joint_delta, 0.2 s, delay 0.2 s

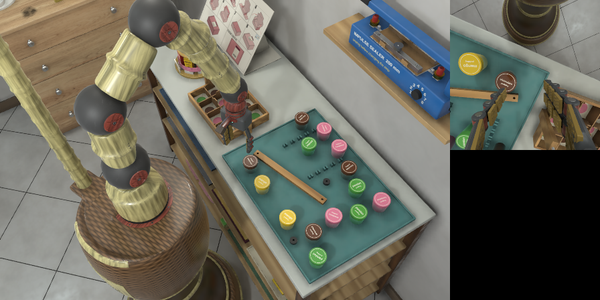R joints 11 1 43 114 2 22 -15, 414 -73 953, 1 1 -100, -3 100 1, 72. Torso joints 310. Base. Camera -272 -652 2199, 42 40 -82, 60 -80 -8

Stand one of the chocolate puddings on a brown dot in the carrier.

R562532509476479485417500 B500500500
